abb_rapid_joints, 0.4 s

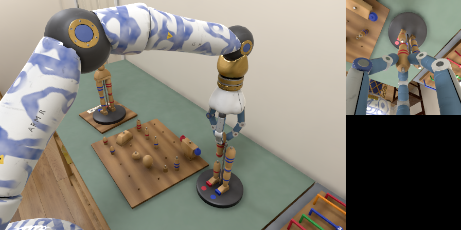R joints -29 48 -41 68 29 77 80, 616 62 200, -4 -2 -100, -1 -100 2, 18, tips 0 -18 145, 14 8 146, -15 8 146. Torso joints 591. Base. Camera 204 -283 624, 48 67 -56, 81 -59 -1
MoveAbsJ [-28.6,48.1,-41.2,67.6,29.0,76.9,80.2], vmax, fine, tool0;
g_MoveTo 18.1;
Set_thumb [0.0,-17.6,145.4];
Set_index [14.4,8.3,145.7];
Set_middle [-14.8,8.3,145.9];
Set_torso [590.6];
Set_base [0.0,0.0,0.0];

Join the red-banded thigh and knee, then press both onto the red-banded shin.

MoveAbsJ [-28.8,48.4,-41.1,68.0,29.1,76.1,80.2], vmax, fine, tool0;
g_MoveTo 3.2;
Set_thumb [0.0,1.9,134.9];
Set_index [-10.4,-5.8,129.1];
Set_middle [10.9,-6.0,128.3];
Set_base [-0.2,-0.1,0.0];
